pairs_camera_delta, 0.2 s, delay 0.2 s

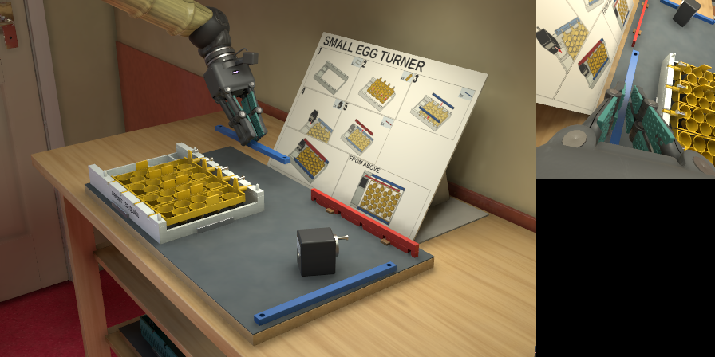R -32 -92 1383, 38 91 -15, -81 26 -53, 13. Camera 573, -2 -92 -40

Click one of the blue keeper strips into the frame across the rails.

position x=-43 y=+18 z=-78 rotation rx=-0.1 ry=+0.7 rz=+0.8 grip=-6
